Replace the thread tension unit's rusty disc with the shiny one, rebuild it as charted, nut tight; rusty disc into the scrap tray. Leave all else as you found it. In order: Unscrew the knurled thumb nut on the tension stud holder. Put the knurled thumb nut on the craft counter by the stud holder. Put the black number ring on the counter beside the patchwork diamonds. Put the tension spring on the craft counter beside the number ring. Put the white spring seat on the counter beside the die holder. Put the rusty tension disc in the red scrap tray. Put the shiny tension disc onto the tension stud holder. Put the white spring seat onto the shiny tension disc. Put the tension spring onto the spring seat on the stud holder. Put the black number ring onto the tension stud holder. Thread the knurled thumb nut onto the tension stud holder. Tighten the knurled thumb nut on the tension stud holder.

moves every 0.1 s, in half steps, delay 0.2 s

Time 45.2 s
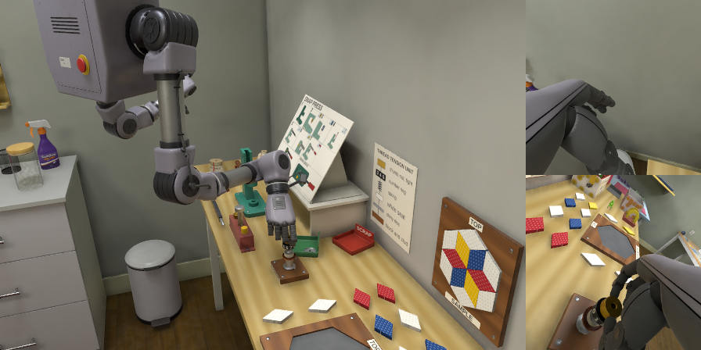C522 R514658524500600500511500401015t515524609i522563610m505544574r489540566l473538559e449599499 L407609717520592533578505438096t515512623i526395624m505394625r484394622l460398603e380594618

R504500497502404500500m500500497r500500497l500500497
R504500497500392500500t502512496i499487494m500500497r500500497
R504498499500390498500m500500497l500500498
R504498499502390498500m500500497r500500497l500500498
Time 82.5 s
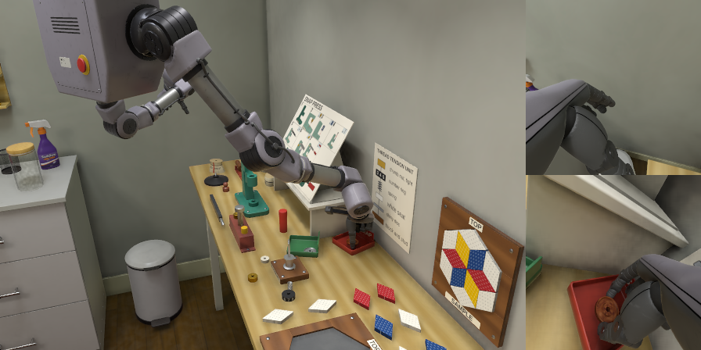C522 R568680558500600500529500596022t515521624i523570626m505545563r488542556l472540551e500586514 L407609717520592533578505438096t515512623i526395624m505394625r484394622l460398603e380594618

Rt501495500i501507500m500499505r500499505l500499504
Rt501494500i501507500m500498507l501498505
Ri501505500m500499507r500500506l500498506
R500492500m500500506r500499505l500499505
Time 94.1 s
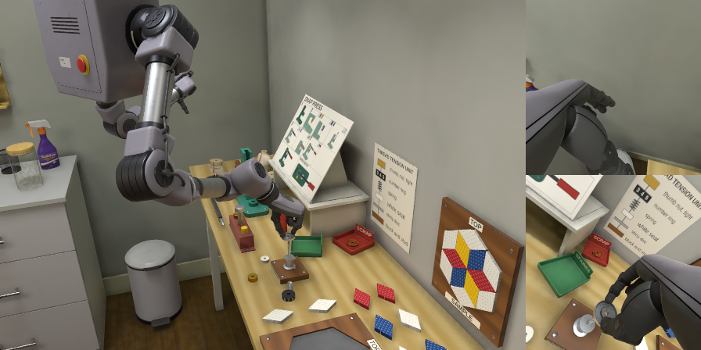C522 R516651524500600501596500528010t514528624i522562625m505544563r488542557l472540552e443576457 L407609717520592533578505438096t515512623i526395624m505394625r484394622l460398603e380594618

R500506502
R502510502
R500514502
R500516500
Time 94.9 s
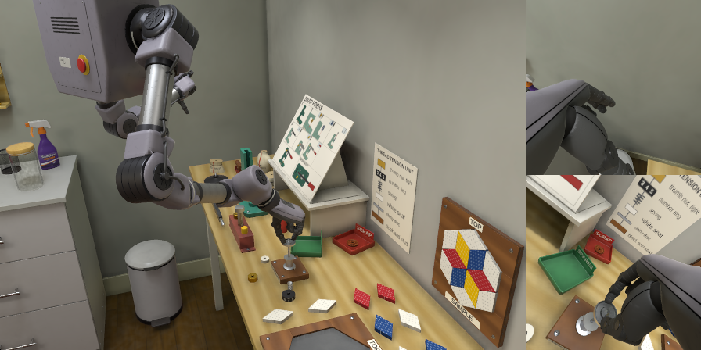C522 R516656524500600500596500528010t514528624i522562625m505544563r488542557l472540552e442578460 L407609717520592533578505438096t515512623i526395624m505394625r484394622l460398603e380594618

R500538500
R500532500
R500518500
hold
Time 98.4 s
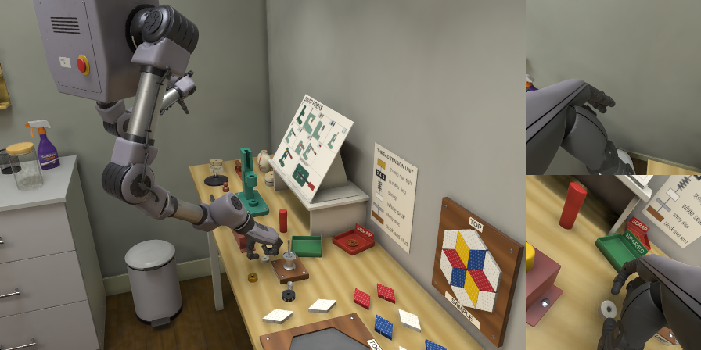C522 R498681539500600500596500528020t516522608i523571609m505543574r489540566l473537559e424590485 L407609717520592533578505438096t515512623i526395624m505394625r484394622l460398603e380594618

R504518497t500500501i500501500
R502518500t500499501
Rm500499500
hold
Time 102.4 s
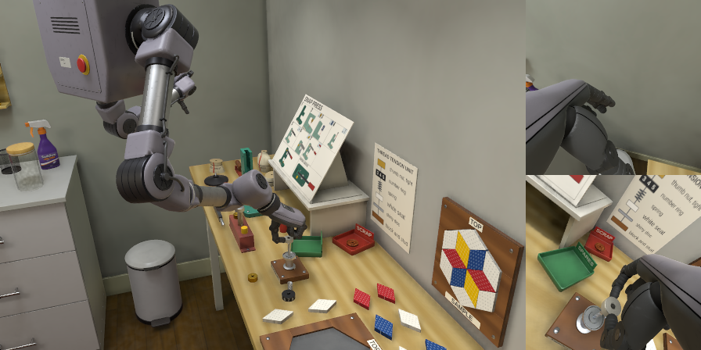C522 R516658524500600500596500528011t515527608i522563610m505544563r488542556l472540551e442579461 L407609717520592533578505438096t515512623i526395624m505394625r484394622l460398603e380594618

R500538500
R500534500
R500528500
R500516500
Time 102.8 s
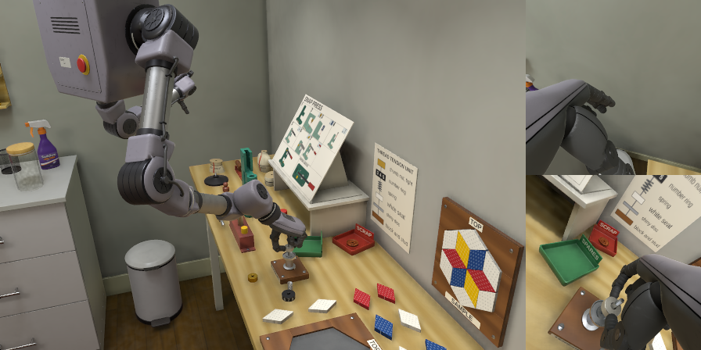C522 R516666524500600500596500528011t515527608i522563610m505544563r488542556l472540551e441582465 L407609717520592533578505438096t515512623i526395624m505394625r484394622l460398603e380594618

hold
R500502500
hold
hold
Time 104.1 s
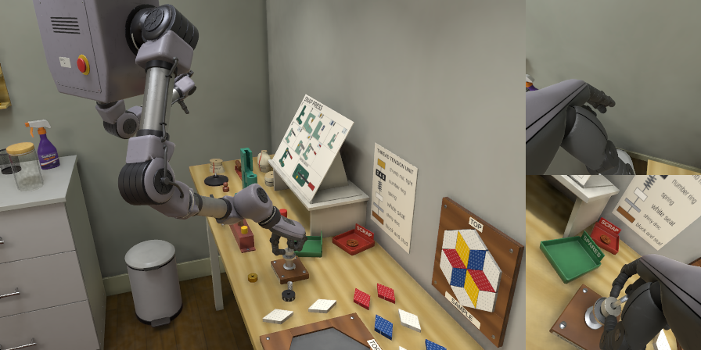C522 R516667523500600501596500528014t515525609i522565610m505544563r488542556l472540551e441582465 L407609717520592533578505438096t515512623i526395624m505394625r484394622l460398603e380594618

R494526434500530500500i500503500m500499508r500498506l501498505
R495542438500534500500t500501500m500500506r500499505l500499505
R495552450500530500500m500501504r500500504
R497548472500520500500i500499500
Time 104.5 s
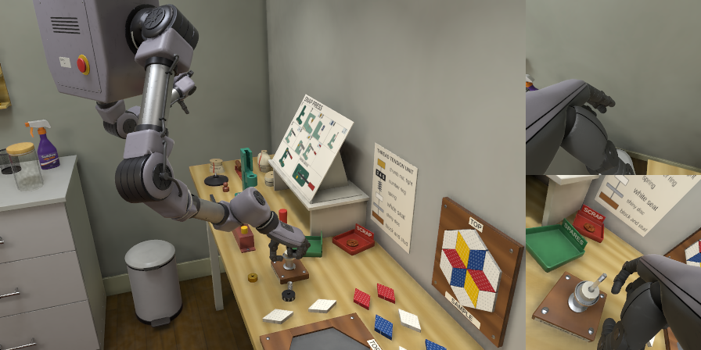C522 R515667514500600501599500517021t516521608i523572609m505543568r489541561l473538555e442578459 L407609717520592533578505438096t515512623i526395624m505394625r484394622l460398603e380594618

R498536488498510500500r500500502l500500501
R500518498m500500501
R500508500500500500500
hold
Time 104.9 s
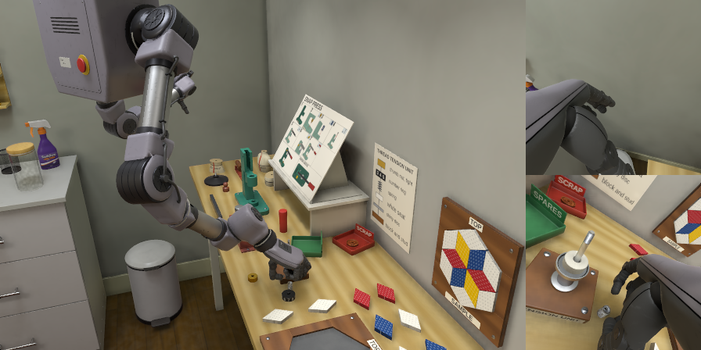C522 R515678505500600500600500499020t516522608i523571609m505544573r489540566l473537559e441581463 L407609717520592533578505438096t515512623i526395624m505394625r484394622l460398603e380594618

hold
R502510498t500501500i500499500
R502522498t500504500i500496500
R502528500i500496500
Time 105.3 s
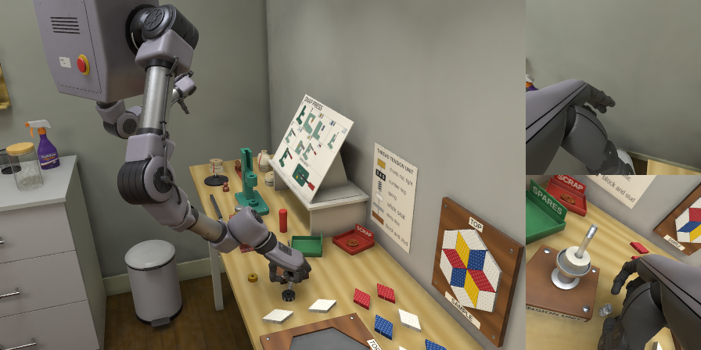C522 R515679505500600500600500499020t516522608i523571609m505544574r489540566l473537559e441581463 L407609717520592533578505438096t515512623i526395624m505394625r484394622l460398603e380594618

R502526500t500504500i500496500
R502516498
hold
Rt500498500
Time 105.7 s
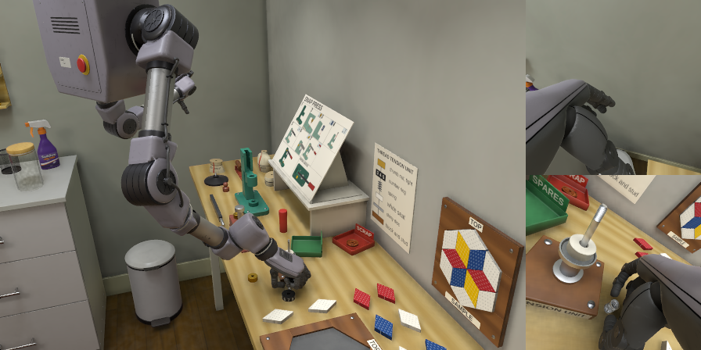C522 R515684505500600500600500498014t516526608i523566609m505544574r489540566l473537559e442583466 L407609717520592533578505438096t515512623i526395624m505394625r484394622l460398603e380594618

Rt500500499i500497499m500500499r500500498l500500499
Rt499500500i500498500m500500501r500501500l500500501
Rt500504501i500496501m500500501r500500501l500500501
Rt500504501i500496501r500500501
Rt500504500i500495500
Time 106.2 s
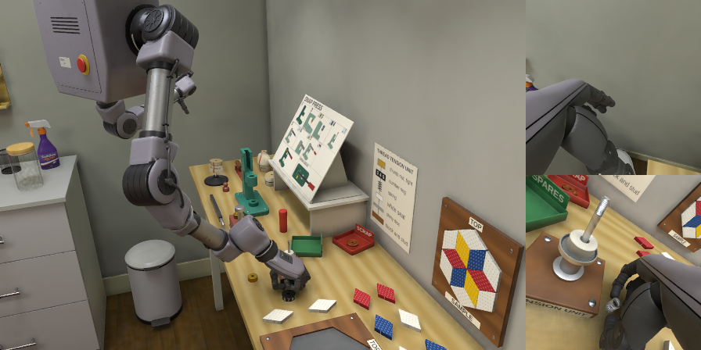C522 R515685505500600500600500499012t516527608i522563609m505544574r489540565l473537559e442584466 L407609717520592533578505438096t515512623i526395624m505394625r484394622l460398603e380594618

Rt500503500i500495500
Rt500503500i500495500m500500499
Rt500503500i500495500
Rt500500499i500499499
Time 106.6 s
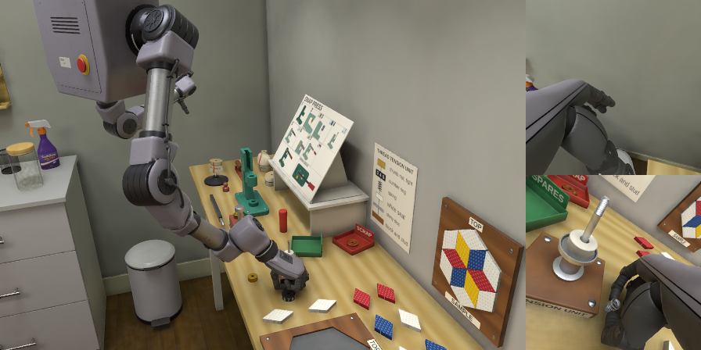C522 R515685505500600500600500499005t516531608i522558610m505544575r489540566l473537560e442584466 L407609717520592533578505438096t515512623i526395624m505394625r484394622l460398603e380594618

Rt501503498i500497497m500500498r500500498l500500498
Rt501504498i500496497m500500497r500500497l500500497
R500498502m500500497r500500497
R500486502t501505498i500495498m500500497r500500497l500500497
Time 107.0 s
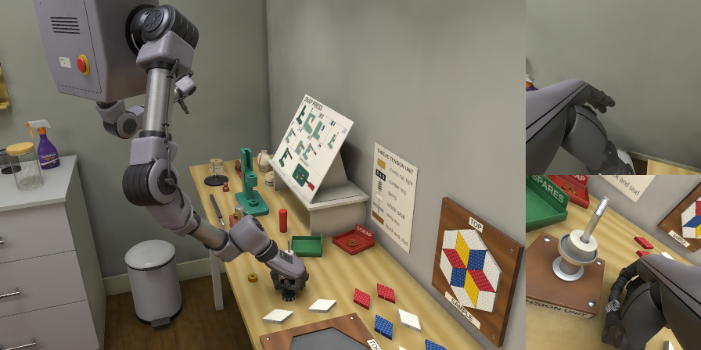C522 R515685505500600500600500499003t515531608i522556609m505544574r489540566l473537559e442584466 L407609717520592533578505438096t515512623i526395624m505394625r484394622l460398603e380594618

R500472502m500500497r500500497
R501450506500494500500t501506498m500500497r500500497l500500498
R500434512500488500500m500500497r500500497l500500498
R502422524500480500500
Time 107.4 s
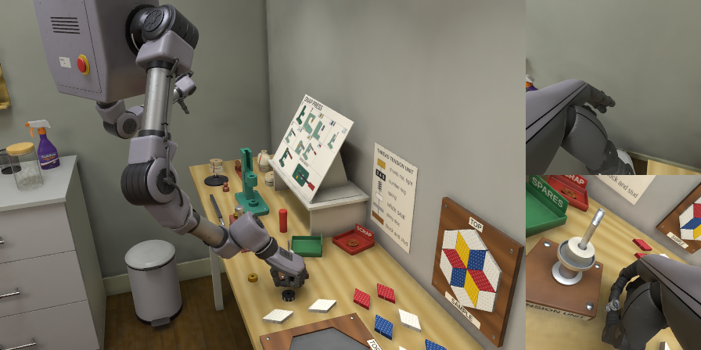C522 R515682505500600500600500499002t516532608i522555609m505544569r489540562l473537556e442582465 L407609717520592533578505438096t515512623i526395624m505394625r484394622l460398603e380594618

R502416536500474500500m500500497r500501497l500501498
R503418550500472500500
R502428557500474500500m500500497l500501498
R504450556500480500500m500501498r500501499
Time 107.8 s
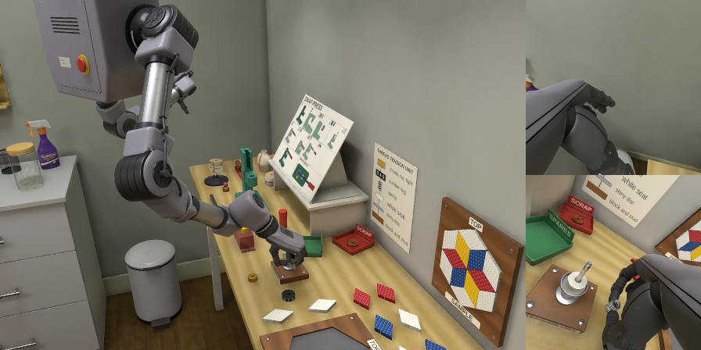C522 R515668509500600500600500509002t515532608i522555609m505544567r489540559l473537554e443575456 L407609717520592533578505438096t515512623i526395624m505394625r484394622l460398603e380594618

R503470550500486500500
R502494534m500501499r500501499l500501499
R501512516
R501514504
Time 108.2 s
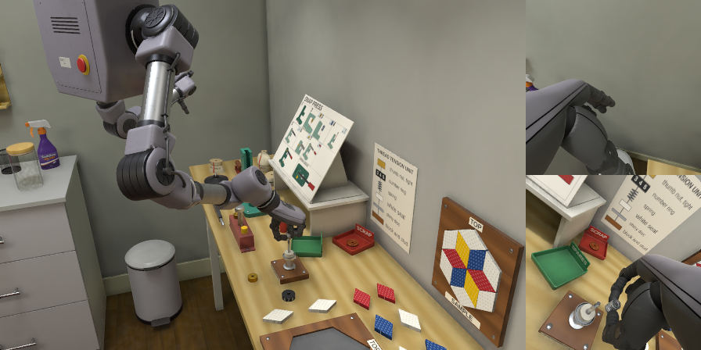C522 R516654521500600500596500527003t515532608i522555609m505545563r488542556l473539552e444575456 L407609717520592533578505438096t515512623i526395624m505394625r484394622l460398603e380594618

hold
hold
R500506500
R500512500
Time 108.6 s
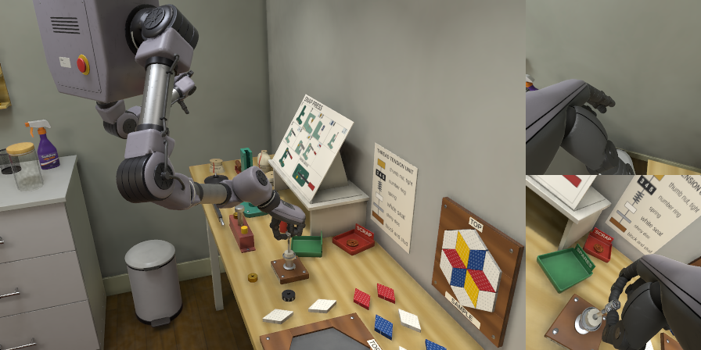C522 R516656523500600500596500528003t515532608i522555609m505545563r488542556l472539551e442578459 L407609717520592533578505438096t515512623i526395624m505394625r484394622l460398603e380594618

R500516500
R500518500
R500528500
R500536500
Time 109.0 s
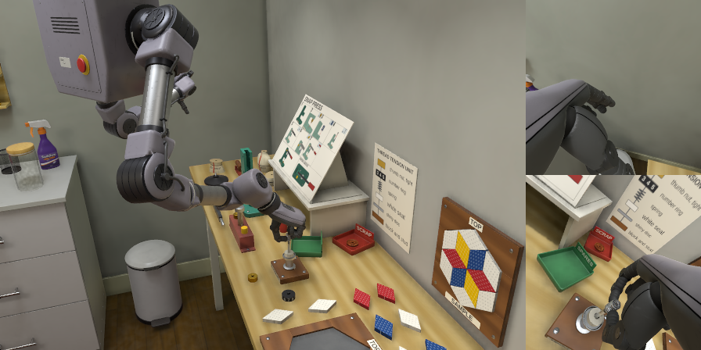C522 R516658524500600500596500528003t515532608i522555609m505545563r488542556l472539551e442579460 L407609717520592533578505438096t515512623i526395624m505394625r484394622l460398603e380594618

R500538500
R500532500
R500520500
hold
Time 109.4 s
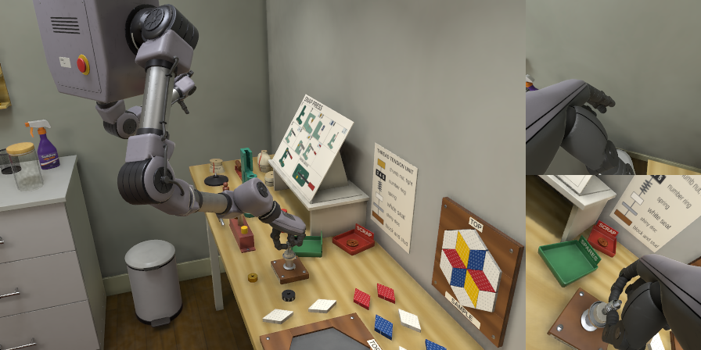C522 R516665524500600500596500528003t515532608i522555609m505545563r488542556l472539551e441582464 L407609717520592533578505438096t515512623i526395624m505394625r484394622l460398603e380594618

hold
hold
R500498500t501504499i500496498l500501500
Rt500501500i500499500
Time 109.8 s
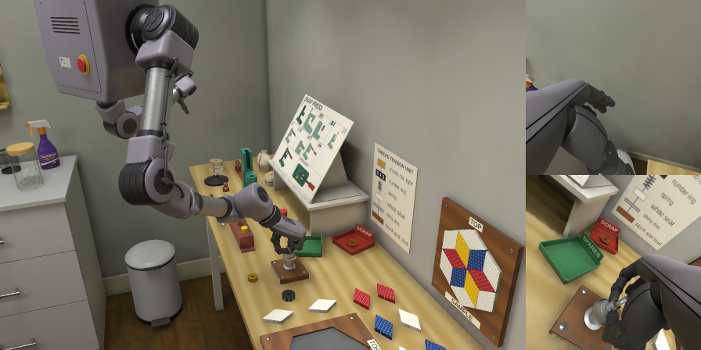C522 R516667524500600500596500528003t515532608i522555609m505545563r488542556l472539551e441583465 L407609717520592533578505438096t515512623i526395624m505394625r484394622l460398603e380594618

R500498500t500499500i500501500l500499500
R500494500l500499500
R500482500t500499499i500501499
R500470498t500499500
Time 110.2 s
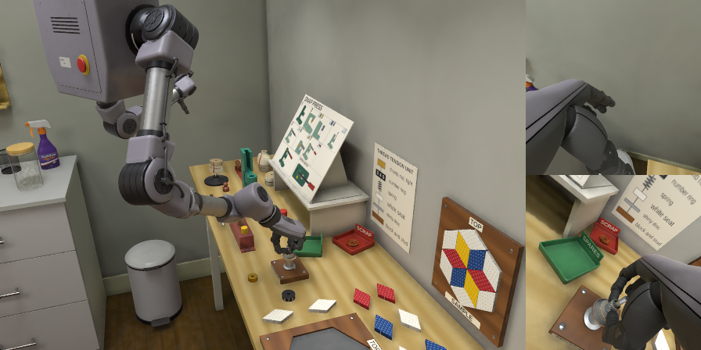C522 R516667524500600500596500528004t515532608i522556610m505545563r488542556l472540551e441583465 L407609717520592533578505438096t515512623i526395624m505394625r484394622l460398603e380594618

R498470488t500497500i500503500
R498478476500502500500t501494500i501508500m500499503r500499503l500499502
R496500452500510500500t500491501i501511500m500498507r500498506l500499504
R494522434500518500500t500490500i501512500m500498507r500497506l500499506
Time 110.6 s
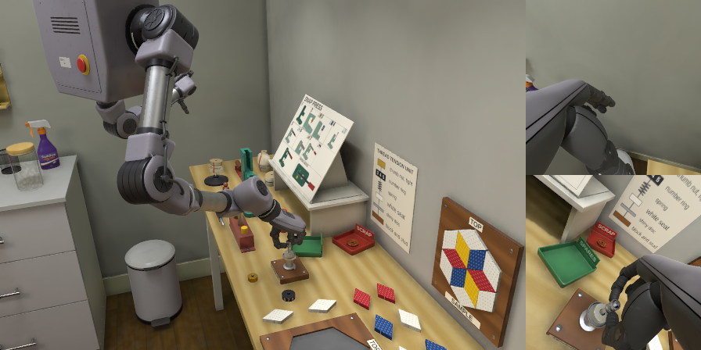C522 R516663523500600500596500528006t515530608i522557609m505545563r488542556l472539551e441580462 L407609717520592533578505438096t515512623i526395624m505394625r484394622l460398603e380594618

R492542420500526500500t500490501i501511500m500499507r500499506l500499505
R492552420500530500500t500494500m500500505r500500504l500500504
R491560426500528500500t500498500r500500503
R493562438500522500500m500501502r500500502l500500502
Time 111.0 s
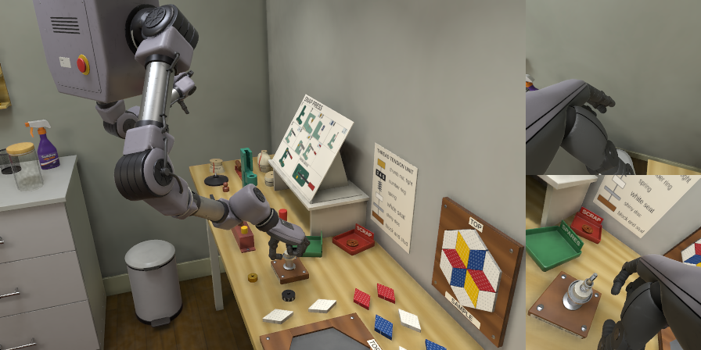C522 R515664512500600500598500519022t515520608i523570609m505543569r489540562l473538556e443574456 L407609717520592533578505438096t515512623i526395624m505394625r484394622l460398603e380594618

R495550460500514500500t500501500
R496536478
R499520492500502500500
hold
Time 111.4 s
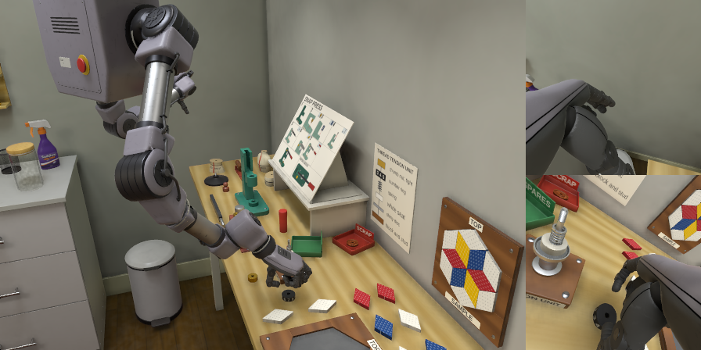C522 R514677497500600500600500501028t515516608i524576609m505543574r489540566l473538559e443576457 L407609717520592533578505438096t515512623i526395624m505394625r484394622l460398603e380594618

hold
hold
R500508498
R502518498
R502522500
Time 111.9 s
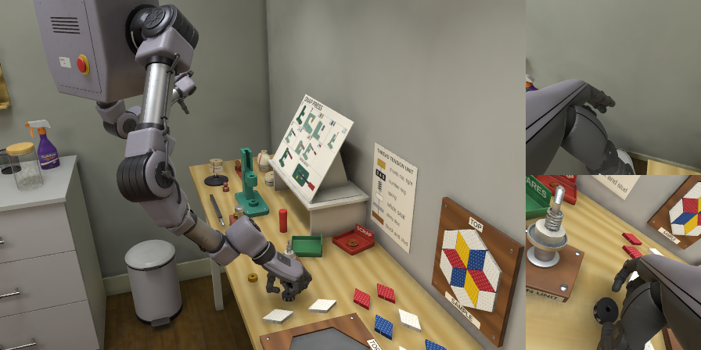C522 R513680496500600500600500499028t515517609i524576609m505544574r489540566l473538560e443577458 L407609717520592533578505438096t515512623i526395624m505394625r484394622l460398603e380594618

R502518500
R500510500
R500504500
hold
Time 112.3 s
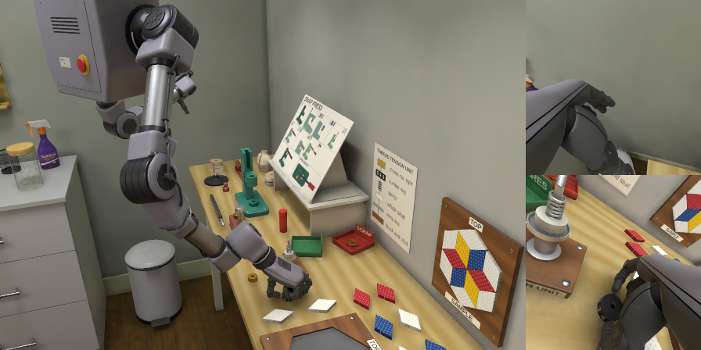C522 R514684495500600500600500499028t515517609i524576609m505544574r489540566l473538560e444579460 L407609717520592533578505438096t515512623i526395624m505394625r484394622l460398603e380594618

hold
Rt500503500i500499501
Rt500506500i499495501
Rt500506500
Ri499495500
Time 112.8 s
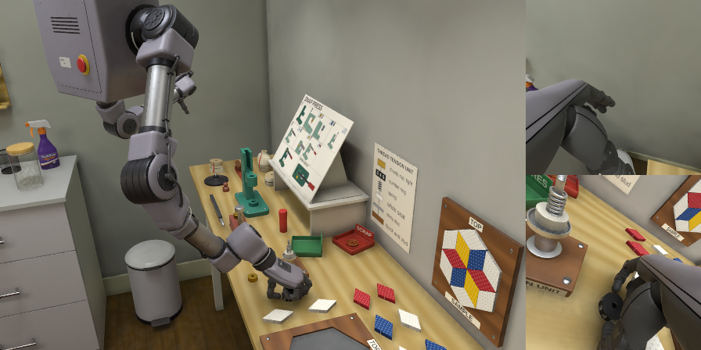C522 R514685495500600500600500499027t515517609i524575609m505544574r489540566l473538560e444579461 L407609717520592533578505438096t515512623i526395624m505394625r484394622l460398603e380594618

Ri499494500
Rt500499500i500499500
Rt500500499i500498498m500500499r500500499l500500499
Rt501504498i500496497m500500497r500500497l500500498
